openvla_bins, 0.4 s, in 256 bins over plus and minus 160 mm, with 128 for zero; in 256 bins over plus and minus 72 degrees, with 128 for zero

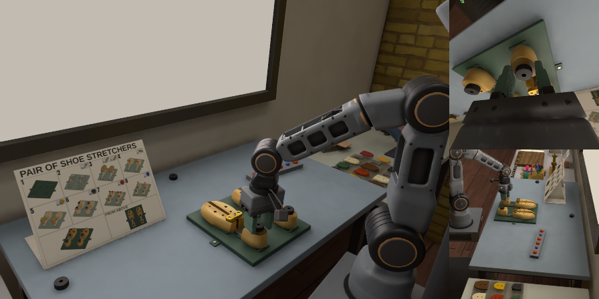R 85 188 896, -8 91 41, -87 14 -47, 38. Base. Camera 600, 5 -92 -40

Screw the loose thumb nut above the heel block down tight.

128 128 128 132 78 105 52 128 128 128
